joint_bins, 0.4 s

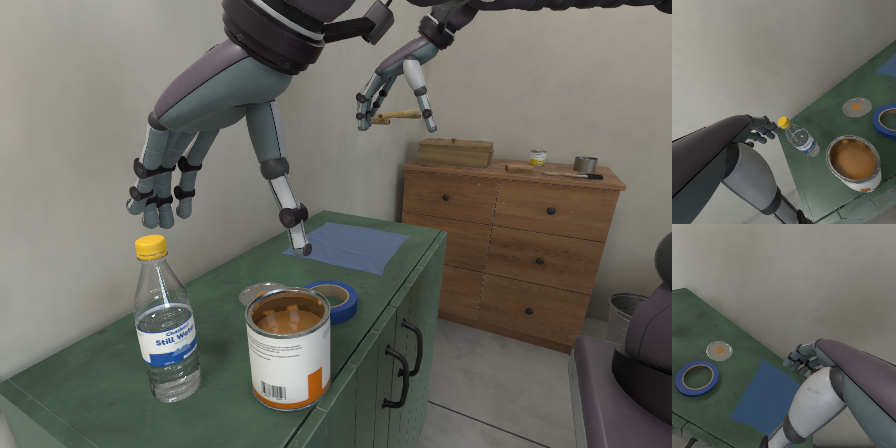R joints -11 -5 10 103 -34 55 27, 532 -227 321, 0 0 -100, 100 0 0, 114, tips 15 -24 137, 21 109 141, 4 109 141, -13 110 136, -28 111 118. L joints -8 -7 12 116 -38 46 34, 518 212 262, 0 0 -100, -100 0 0, 114, tips 15 17 139, 23 -128 134, 4 -131 139, -14 -128 133, -32 -119 113. Torso joints 407. Camera 307 434 373, 44 -83 -34, -88 -47 0

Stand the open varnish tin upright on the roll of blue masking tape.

128 128 128 128 128 128 128 255 128 128 128 128 128 128 128 128 128 128 128 128 128 128 128 126 131 126 132 141 116 119 255 128 129 128 128 128 128 128 128 128 128 128 128 128 128 128 128
